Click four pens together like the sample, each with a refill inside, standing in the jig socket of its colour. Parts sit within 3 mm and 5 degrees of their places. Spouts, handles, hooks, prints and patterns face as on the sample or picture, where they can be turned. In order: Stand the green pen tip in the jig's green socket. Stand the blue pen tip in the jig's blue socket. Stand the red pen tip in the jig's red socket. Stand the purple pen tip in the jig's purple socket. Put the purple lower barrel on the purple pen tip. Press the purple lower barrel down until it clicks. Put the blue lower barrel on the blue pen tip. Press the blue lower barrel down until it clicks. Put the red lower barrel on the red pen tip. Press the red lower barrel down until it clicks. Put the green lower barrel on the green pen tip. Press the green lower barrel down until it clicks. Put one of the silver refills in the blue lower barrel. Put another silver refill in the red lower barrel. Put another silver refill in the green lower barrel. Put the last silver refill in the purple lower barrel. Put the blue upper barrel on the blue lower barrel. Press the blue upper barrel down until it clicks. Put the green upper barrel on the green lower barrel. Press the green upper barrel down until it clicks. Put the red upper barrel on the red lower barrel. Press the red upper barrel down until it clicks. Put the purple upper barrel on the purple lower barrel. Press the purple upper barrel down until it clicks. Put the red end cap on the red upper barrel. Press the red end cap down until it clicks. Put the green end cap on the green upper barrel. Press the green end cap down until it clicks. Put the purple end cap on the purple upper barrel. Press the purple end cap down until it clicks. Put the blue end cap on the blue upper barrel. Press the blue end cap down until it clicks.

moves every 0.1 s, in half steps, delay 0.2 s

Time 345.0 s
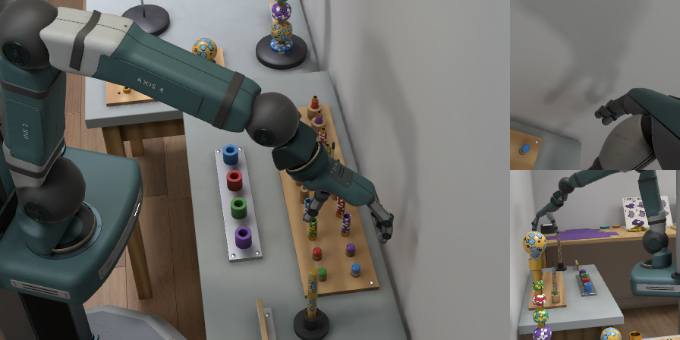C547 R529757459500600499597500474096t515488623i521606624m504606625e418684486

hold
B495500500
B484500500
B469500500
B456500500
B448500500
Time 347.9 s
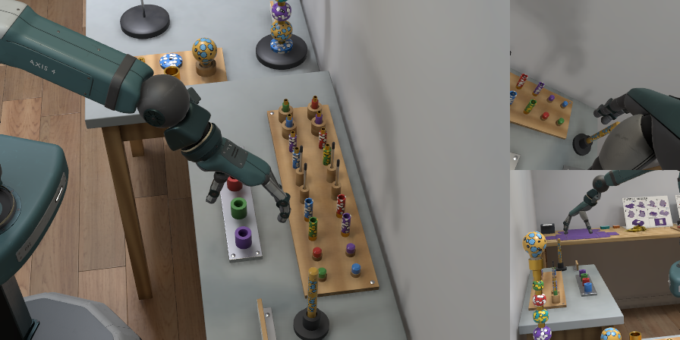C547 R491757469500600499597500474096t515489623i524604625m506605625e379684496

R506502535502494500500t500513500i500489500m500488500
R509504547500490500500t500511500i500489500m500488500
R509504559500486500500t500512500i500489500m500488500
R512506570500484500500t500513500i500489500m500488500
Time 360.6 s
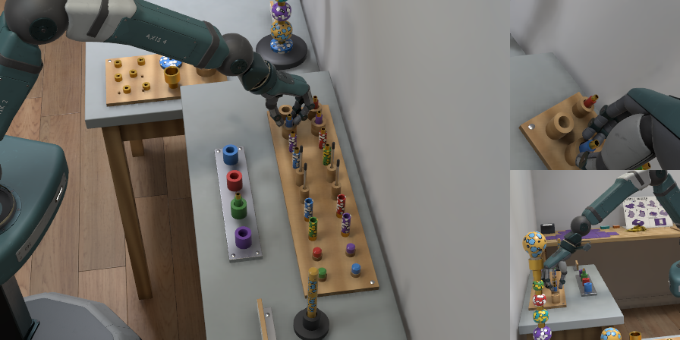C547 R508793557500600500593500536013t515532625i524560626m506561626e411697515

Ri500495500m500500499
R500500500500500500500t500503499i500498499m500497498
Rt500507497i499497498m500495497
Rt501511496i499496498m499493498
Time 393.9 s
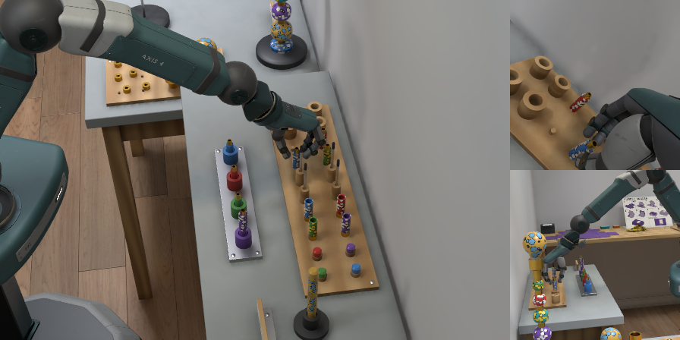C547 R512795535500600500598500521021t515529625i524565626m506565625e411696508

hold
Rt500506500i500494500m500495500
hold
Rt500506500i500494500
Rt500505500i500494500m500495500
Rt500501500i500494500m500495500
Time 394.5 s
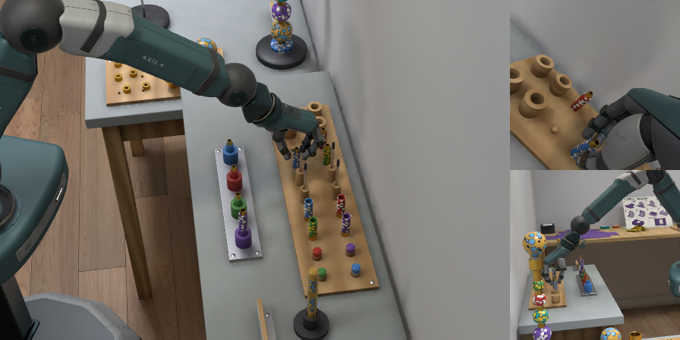C547 R512795535500600500598500521012t515534625i524560626m506561625e411696508

Rt500502499i500498499m501500500
Rt501507498i499497499m500499499
Rt501512496i499496498m500498498
Rt501514495i499494497m499495497
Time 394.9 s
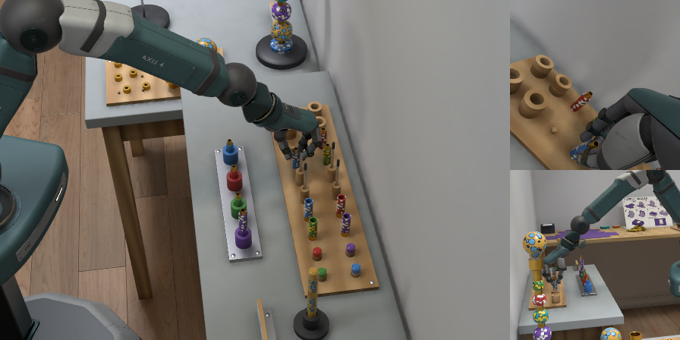C547 R512794535500600500598500521009t515534625i524557626m506559626e411696508

Rt501513496i499493497
R500494500m500494497
R500484500i498493498m500494498
R490466501500498500500
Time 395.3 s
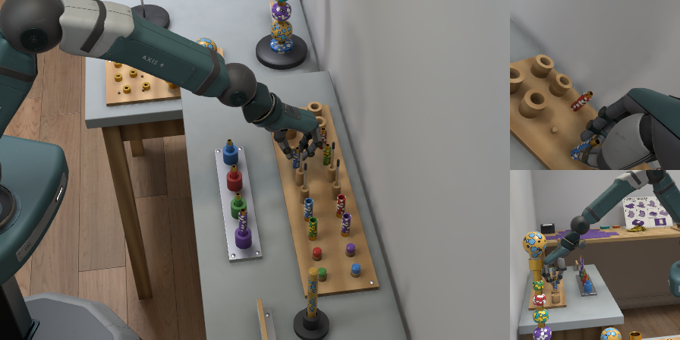C547 R512795535500600500598500521006t515537624i525557625m506559625e411696508

R471446503
R447438508500496500500
R422440511500494500500
R408450514500492500500
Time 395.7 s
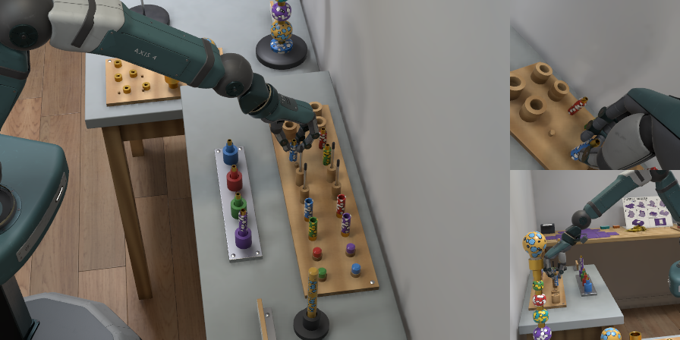C547 R508786535500600500597500522006t515537624i524557626m506559625e402691507

R402462515500490500500
R412482514500492502500
R430504512500494502500
R457516509500494502500
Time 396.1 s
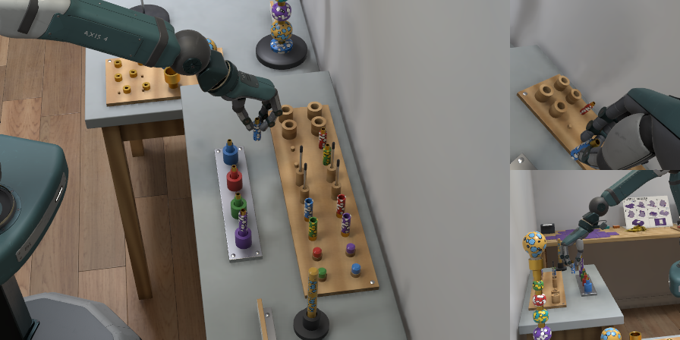C547 R488776538501600500596499528006t515537624i524557626m506559625e383685503

R481516506
R496510504
R500506502
R500504500
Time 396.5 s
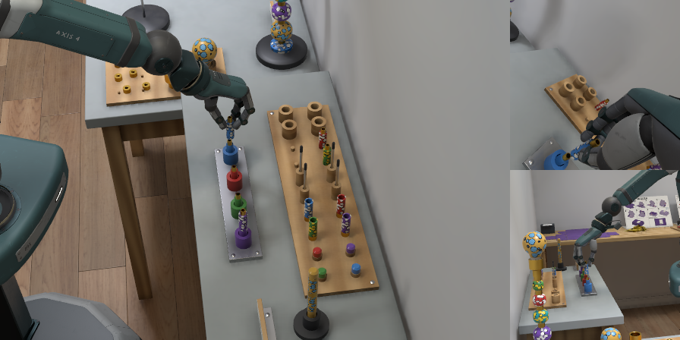C547 R480779539500600500595500531006t515537624i524557626m506559625e380684502

hold
hold
hold
R498504502
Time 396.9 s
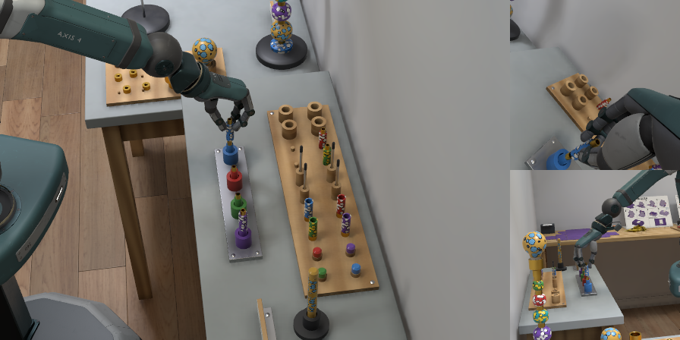C547 R480779539500600500595500531006t515537624i524557626m506559625e380684503

R498510504
R500514502
R500514500
R500512500
R498512500
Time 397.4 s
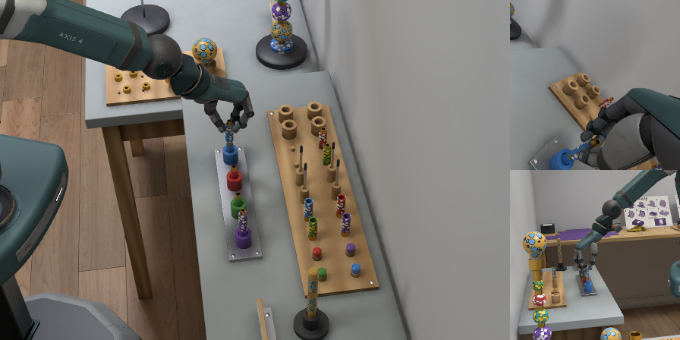C547 R480782540500600500595500532006t515537624i524557626m506559625e381685503

R498508498
hold
Rt502511496
hold
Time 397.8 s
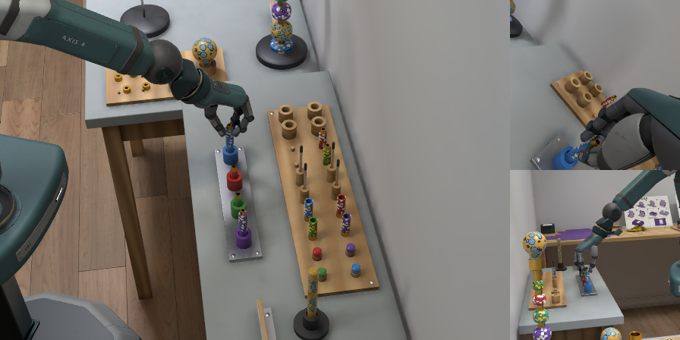C547 R479783539500600500595500531006t515537624i524557626m506559625e382685503

Rt502509497i499495498m500495498
Rt500503499i500498499m500498499
Rt499499500i500501500m500501500
Rt499497500i500503500m500504500
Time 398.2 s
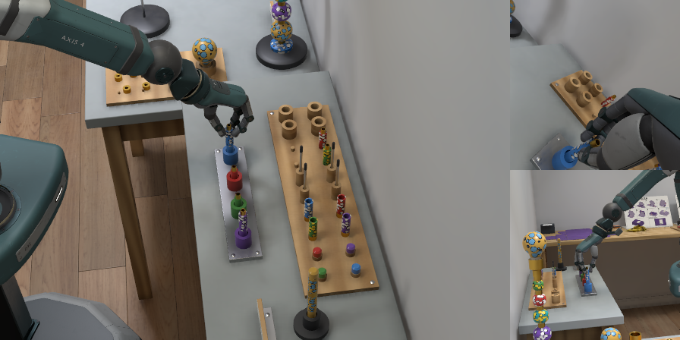C547 R479783539500600500595500531006t516537624i524557626m506559625e382685503

Rt500497500i499504500m500504500
Rt500498500
Rt500498500i500503500m500501500
Ri500501500m500499500
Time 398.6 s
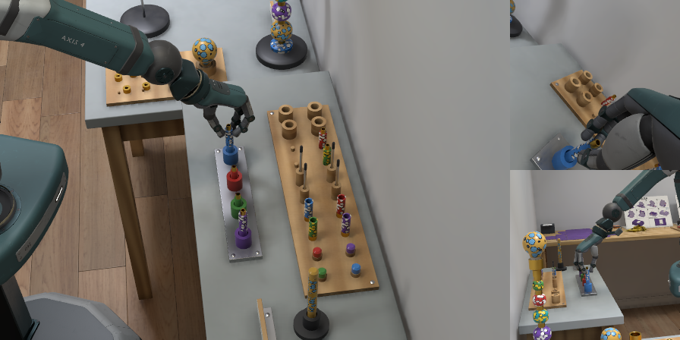C547 R479784539500600500595500531013t515533624i524560626m506562625e382685503

R500498500
R500490500
R502484500
R502484500
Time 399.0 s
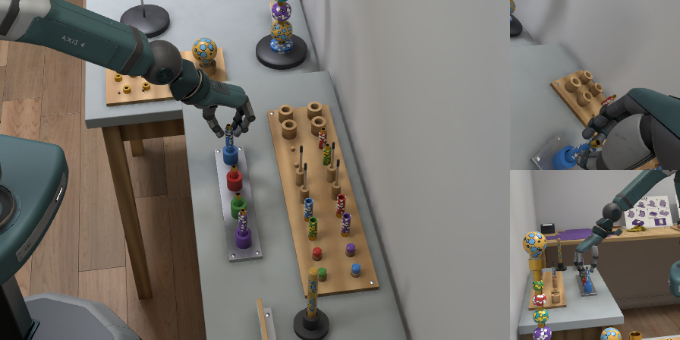C547 R479783539500600500595500531015t515532624i524562626m506562625e382685503

R500486498
R500490498
hold
hold
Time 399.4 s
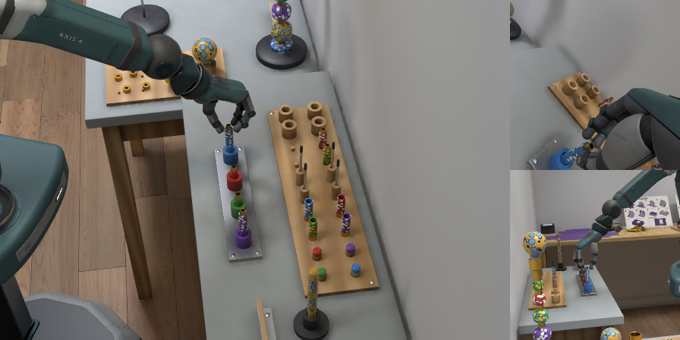C547 R480780539500600500595500531015t515532624i524562626m506562625e380684503

Rt500505500i500495500m500496500
R500500500
Ri500494500m500495500
Rt500504500i500494500m500495500
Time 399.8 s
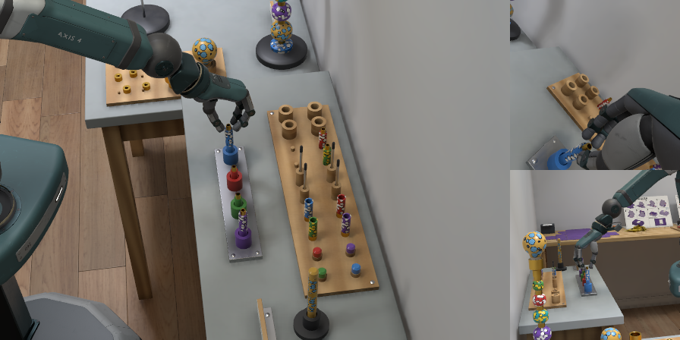C547 R480780539500600500595500531009t515535624i524559626m506559625e380684503

Rt500504500i500494500m500495500
Rt500501500i500495499m500498500
Rt501505498i499497498m500498498
Rt501511496i498496498m500496497
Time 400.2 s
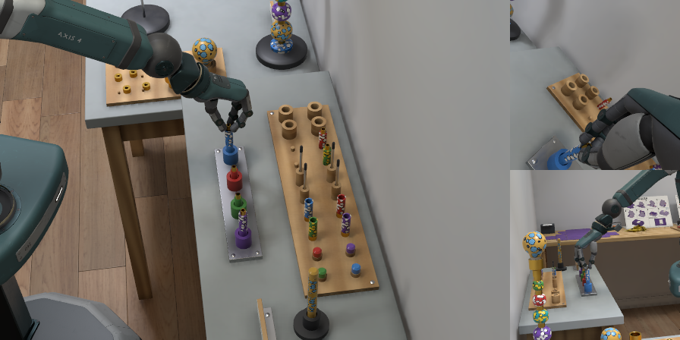C547 R480780539500600500595500531003t515537625i524553626m506555626e380684503

R500502500t502514495i498496498m500495497
R498508500t501509497i499496499m500495498
R498514500t501509497i499495498
R496520500t501510497i499494498m500493497
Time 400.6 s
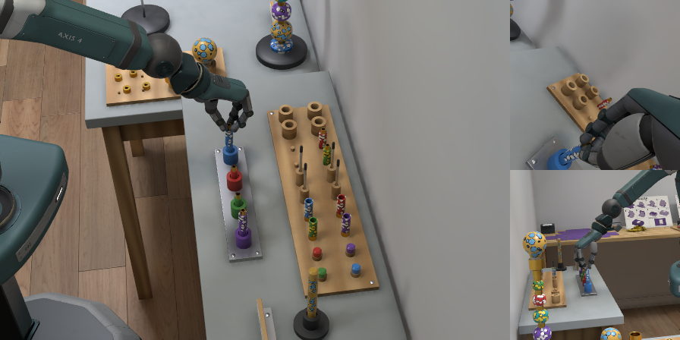C547 R480780539500600500595500531001t515539624i524554625m506556625e380684503

R496526498t501512496m500492496
R494530497t502513495i498494498m500491496
R494532497m499492496
R496532498i498494498
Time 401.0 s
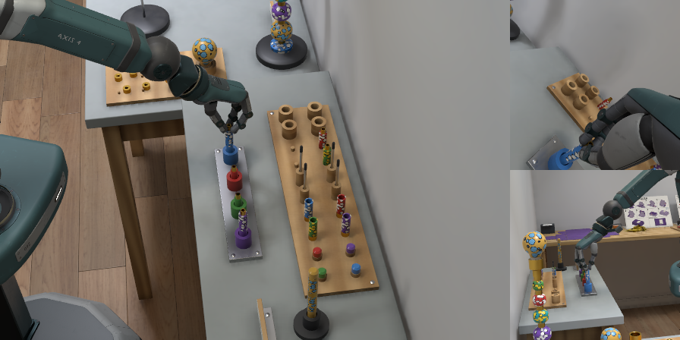C547 R480781539502600500595498531000t515539624i524552625m506556625e381684503

hold
hold
R496524498
R498516498
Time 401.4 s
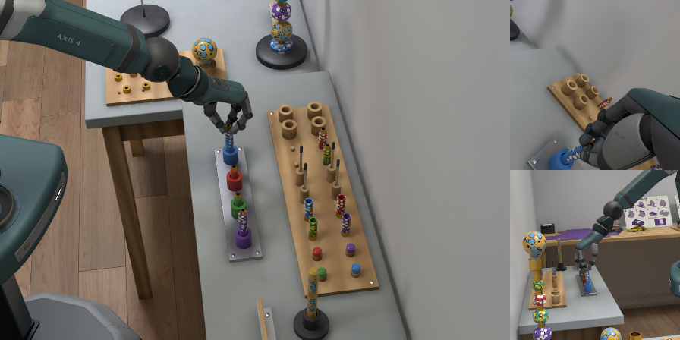C547 R480781539502600501595498531000t514539623i524551625m505556625e381684503

R500510498
R500504498
R500500498
R500498500t502510497i498496498m500494497
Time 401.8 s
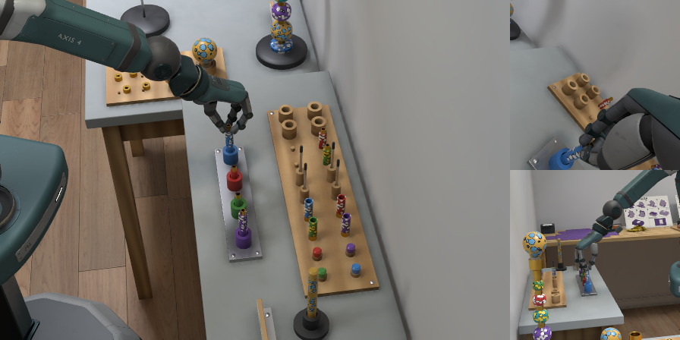C547 R480781539501600500595499531000t514539623i524552625m505556625e380685503

R500498500t500503499i499498499m500498499
Rt500498500i500501500m500501500
Rt500496500i500502500m500503500
Rt500495500i500505500m500505500
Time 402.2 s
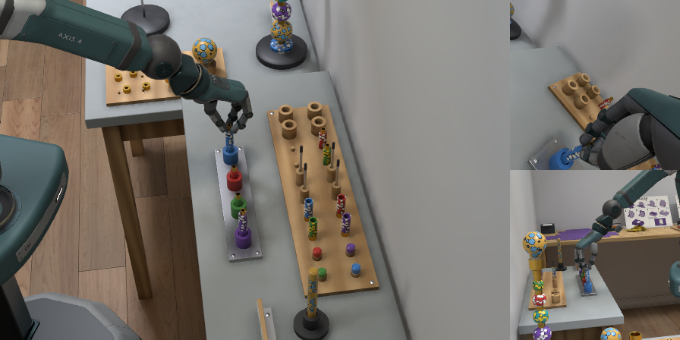C547 R480781539500600500595500531002t514538624i524553625m505557626e380685503

Ri500504500
Ri500507500m500502500
Rm501501500
R500498500t501496501i500507500m501503500
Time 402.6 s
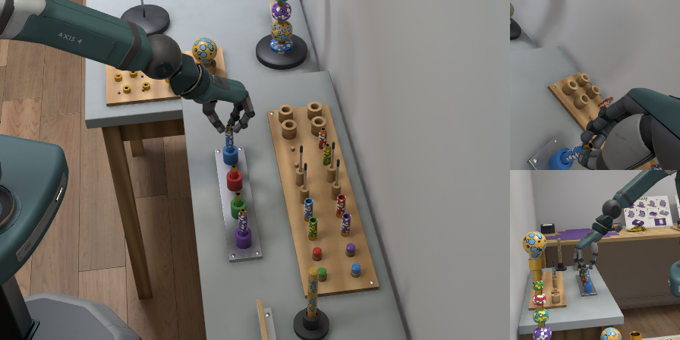C547 R480781539500600500595500531011t514534624i524558625m505562626e380684503

R500486498t501495501
R504472500
R524470505
R549476510500502500500
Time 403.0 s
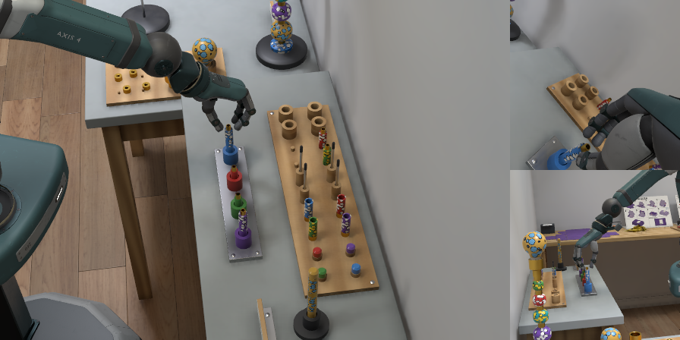C547 R480777539500600500595500531020t515530624i524565625m506564626e379684502

R575490513
R593502517500502500500
R601514518500504500500
R603522518
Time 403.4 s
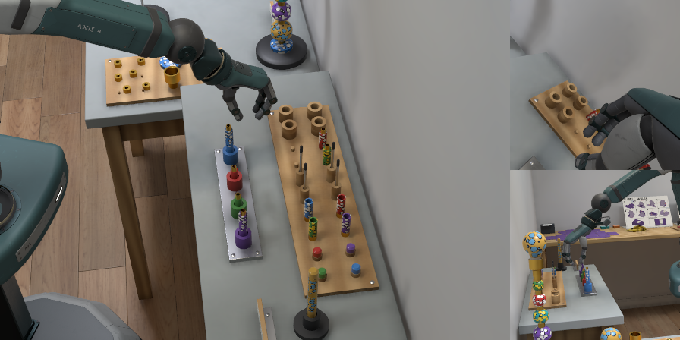C547 R495774542500600500595500530021t515529624i524565625m506565626e391687506

R601528518500502498500
R595536517
R579548515
R561556511500502498500
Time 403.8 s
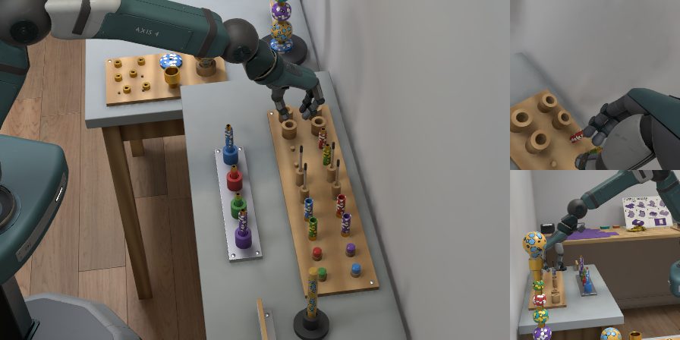C547 R517780546499600500596501528021t515529624i524565625m506565626e411696511

R534558504
R510554501
R500534500
R498514500
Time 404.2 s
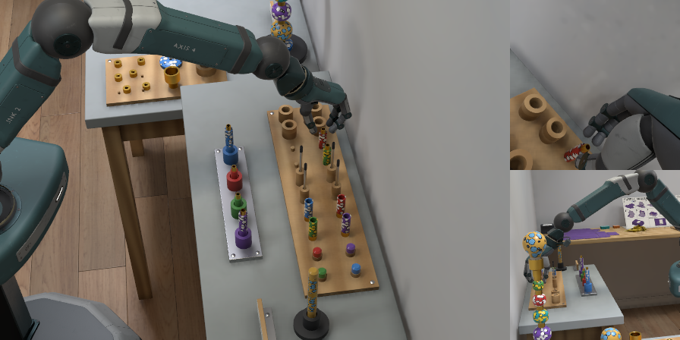C547 R525793548499600500596501528021t515529624i524565625m506565626e421704514

hold
hold
hold
Rt500506500i500495500m500494500
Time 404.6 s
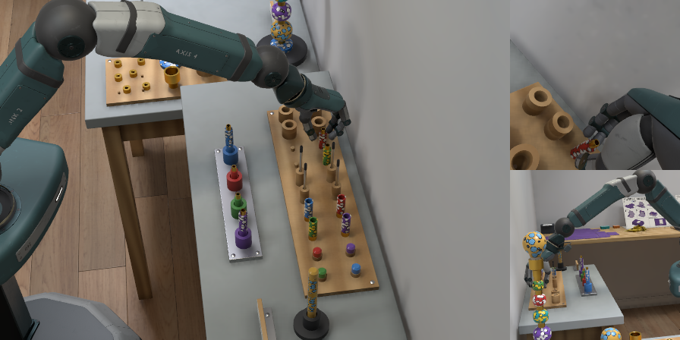C547 R525794548500600500596500528021t515529624i524565625m506565626e422704514

hold
Rt500506500i500495500m500494500
Rt500505500i500495500m500494500
Rt500500499i500495500m500499500
Ri500495500m500500499
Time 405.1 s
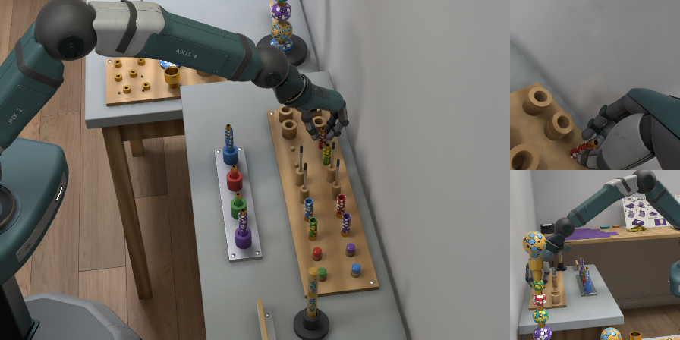C547 R525794548500600500596500528010t515534625i524559625m506559626e422704514

Rt500506498i499499499m500497498
Rt501511498i499498499m500494498
R500498500t501512497
R500490500t501510498i499497499
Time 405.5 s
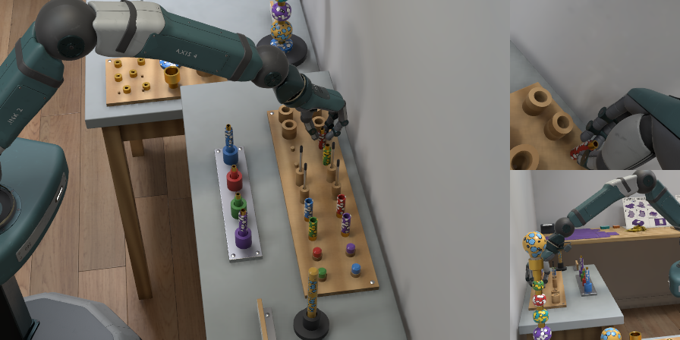C547 R525794548500600500596500528008t515535624i524558625m506558626e422704514

R498478498t501508497i499496498
R483462490t501508498
R466452480500502500500m499494497
R445450468500504500500
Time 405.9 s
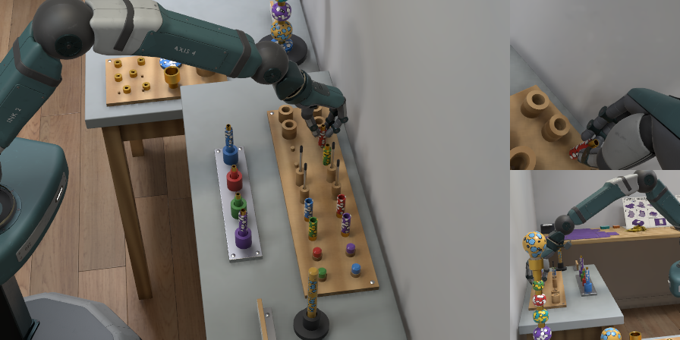C547 R524790547500600500596500528007t515536624i524558625m507558626e419702513

R432456458500504500500
R425464455500504500500t501510497m500495498
R423470453500506502500t501511497i499496499
R421476451500506502500t501512496i499495498m500494497
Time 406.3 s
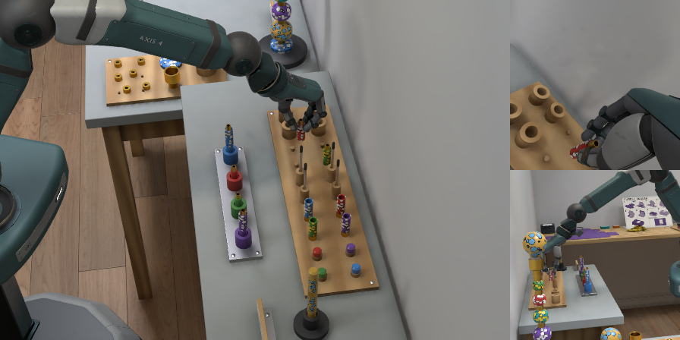C547 R510780539501600500597499525007t516535625i524558625m506557625e404692508

R421480451500506502500
R421484451500506502500m500493497
R425492453500506502500t500511496
R438506461500506502500
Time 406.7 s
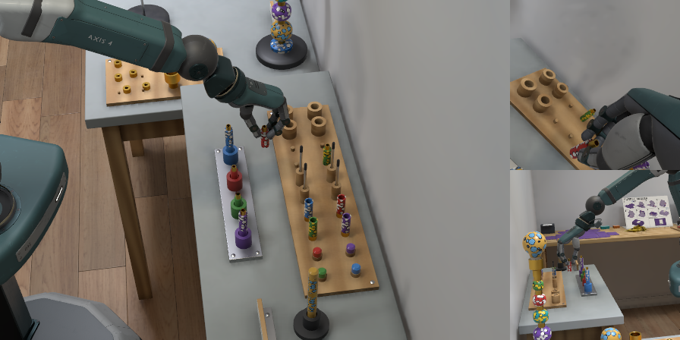C547 R492776528501600500598499520007t516536624i524558625m506557625e387686502

R455516471
R478516483
R493512493500500500500
R500508498500500500500
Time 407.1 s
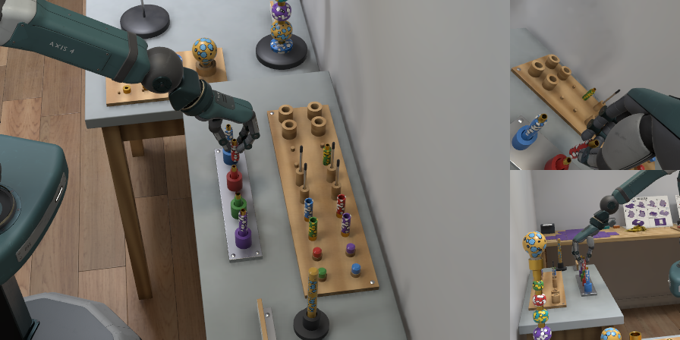C547 R482778522500600500599500517007t515536624i524558625m506557626e378684500

R500506498
hold
R500500500
hold
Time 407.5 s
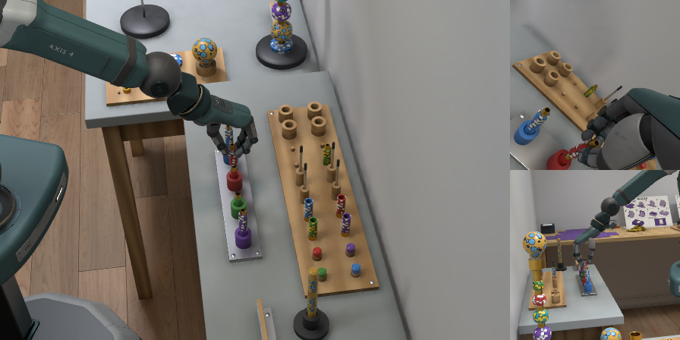C547 R482779522500600500599500517007t515536624i524558625m506557626e378684500

hold
R500506498
R500510496
R500514498
R500514500
R500512500
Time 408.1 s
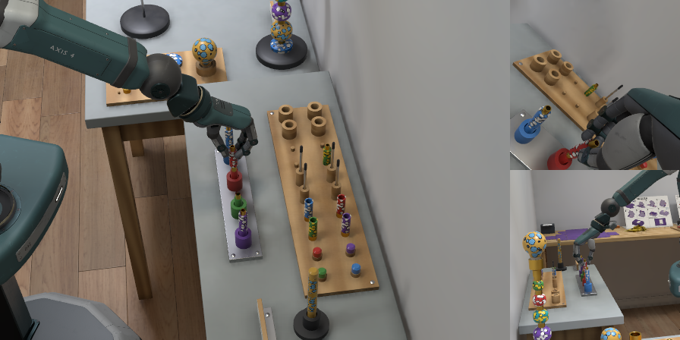C547 R482781522500600500599500517007t515536624i524558625m506557626e379684501

R500512500
R500508502
hold
hold
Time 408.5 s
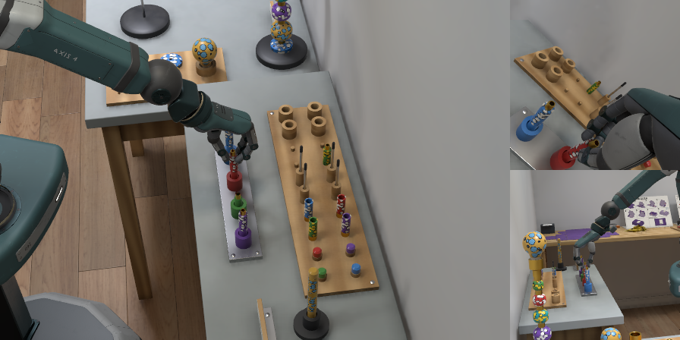C547 R482783522500600500599500517007t515536624i524558625m506557626e380684501

hold
R500492500
R500484500
R500486500
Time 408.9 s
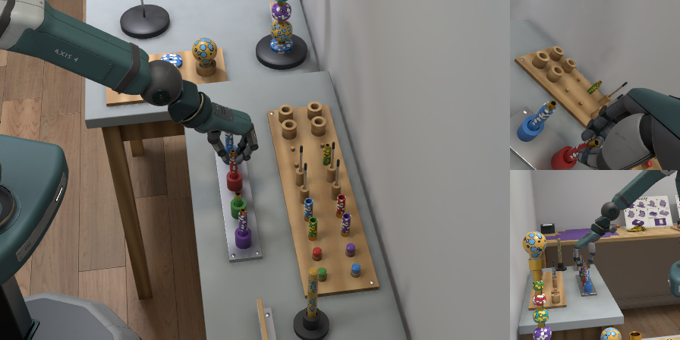C547 R482783522500600500599500517007t515536624i524558625m506557626e380684501

R500494498
Ri499496499m499492496
R500498500
hold
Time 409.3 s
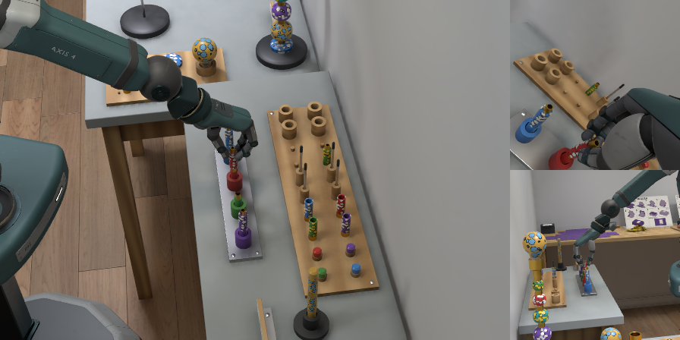C547 R482781522500600500599500517007t515536624i524558625m506557626e379684501

hold
hold
R500502500
R502502500
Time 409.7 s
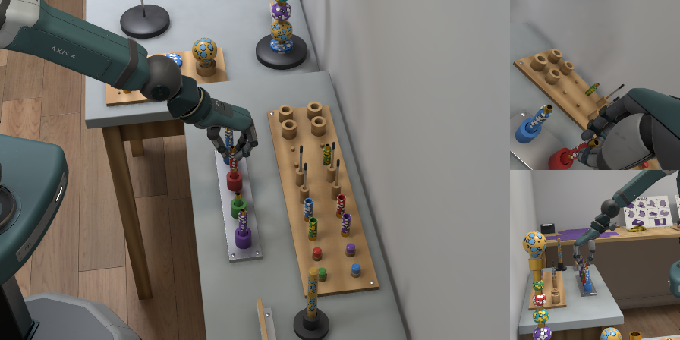C547 R482781522500600500599500517007t515536624i524558625m506557625e379684501

R502504500
R500508500
R498512500
R498512500t499511497
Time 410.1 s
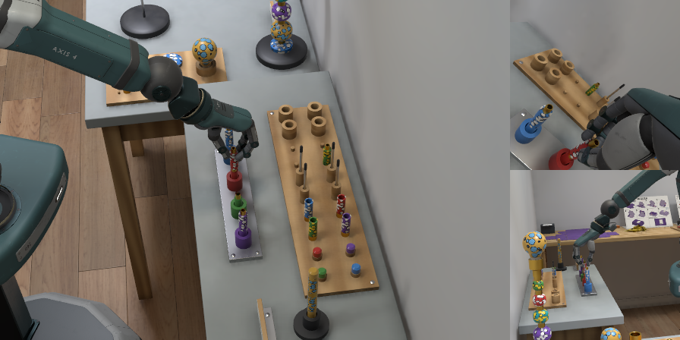C547 R482782522500600500599500517007t515536624i524558625m506557625e380684501

hold
R500502500
hold
hold
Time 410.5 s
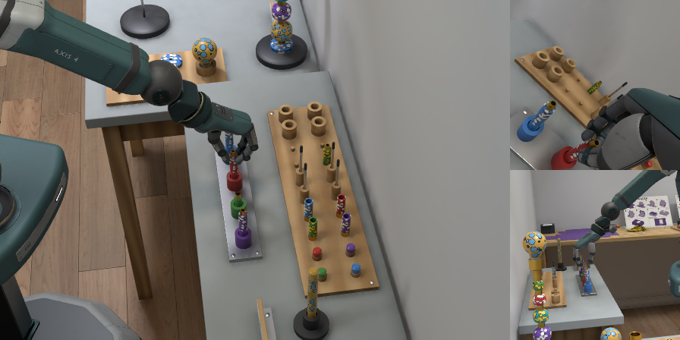C547 R482783522500600500599500517007t515536624i524558625m506557625e381684501

Rt500506498i500498499m500496498
Rt501500500i500501500m500499500
Rt500498500i500502500m500502500
Rt500497500i500504500m500504500
Ri500503500
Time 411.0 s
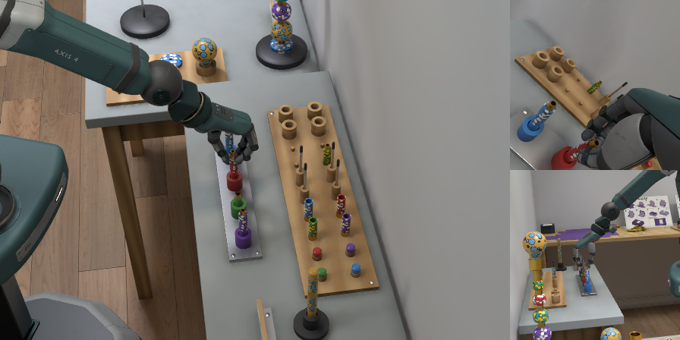C547 R482783522500600500599500517009t515534625i524559625m506558626e381684501

Rm500502500
Rt500499500i500499500m500501500
Ri500499500
R500496500m501501500
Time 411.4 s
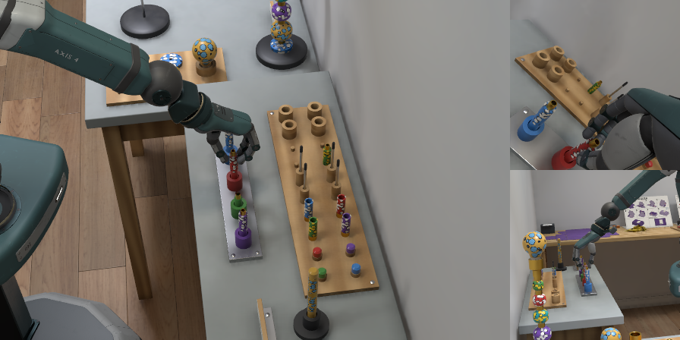C547 R482784522500600500599500517014t515532625i524562625m506561625e381684501

R500488500
R500482500i500501500
R500484500
R500490498
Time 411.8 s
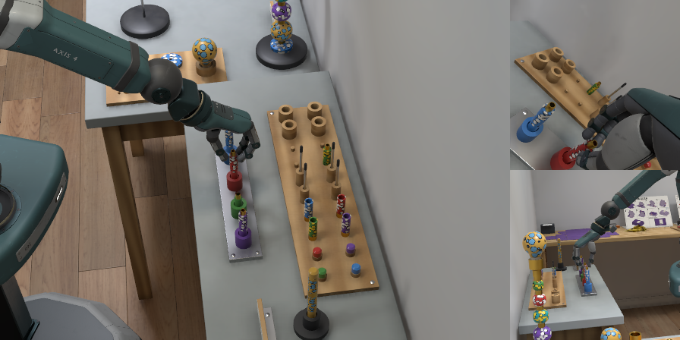C547 R482781522500600500599500517015t515532625i524561625m506562625e379684501

hold
R500498500
Rt500506500i500496500m500495500
hold
Ri500496500m500495500
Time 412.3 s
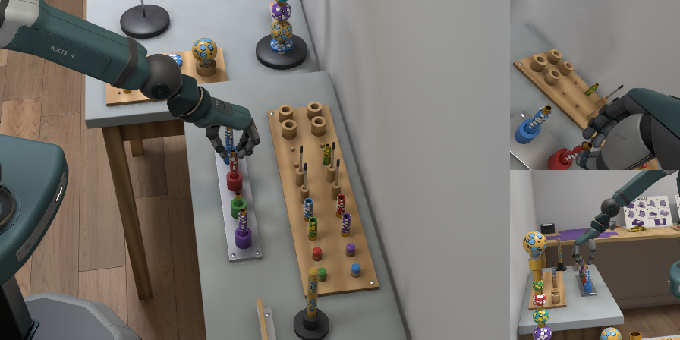C547 R482780522500600500599500517015t515532625i524562625m507562625e379684500

Rt500505500i500496500m500495500
Rt500505500i500496500m500494500
Rt500500499i500496500m500499499
Rt500505499i500499500m500497499
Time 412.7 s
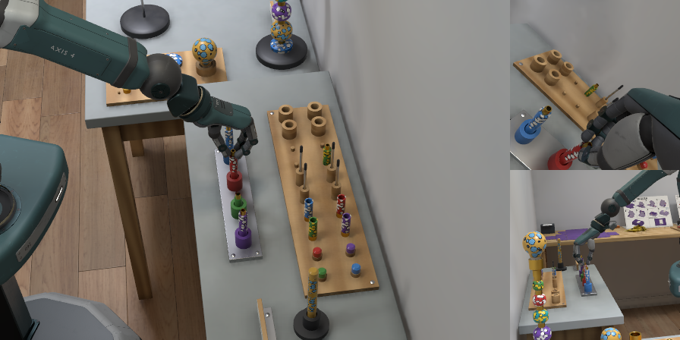C547 R482780522500600500599500517004t515538625i524557625m507556626e379684500

Rt501511496i499497498m499495497
Rt501516495i498495498m499493497
Rt501513496i499496498
R500502500t501511496i499495498
